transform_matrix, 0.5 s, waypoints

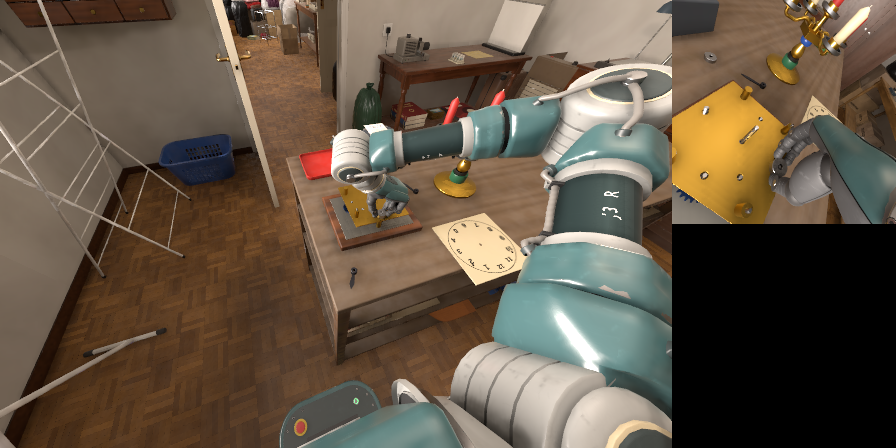R 456 -274 931, 0 0 -100, 6 -100 0, 17, tips 16 29 124, 23 62 125, 5 62 124, -10 42 56, -22 42 51. Base. Head -20 50. Camera 126 -29 1353, 60 -22 -77, -34 -94 0
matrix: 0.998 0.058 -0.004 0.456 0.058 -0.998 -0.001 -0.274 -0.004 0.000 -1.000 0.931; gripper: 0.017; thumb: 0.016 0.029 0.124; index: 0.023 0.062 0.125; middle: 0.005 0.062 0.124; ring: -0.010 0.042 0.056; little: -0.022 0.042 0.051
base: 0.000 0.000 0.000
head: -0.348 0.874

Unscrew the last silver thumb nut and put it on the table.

matrix: 0.435 0.900 -0.005 0.454 0.900 -0.435 0.008 -0.274 0.005 -0.008 -1.000 0.932; gripper: 0.002; thumb: 0.013 0.043 0.120; index: 0.023 0.057 0.124; middle: 0.006 0.057 0.123; ring: -0.010 0.043 0.056
